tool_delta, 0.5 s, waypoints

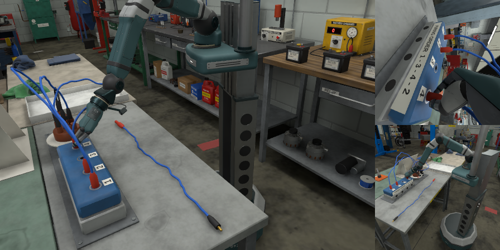R -406 467 841, -68 73 0, 0 0 -100, 5, tips 13 33 123, 15 62 125, 7 45 62. Base. Camera 1414, -2 45 89, 100 5 0

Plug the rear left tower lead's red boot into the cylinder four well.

R498502496501502499495t507536481i508463480m500500500 B500500500
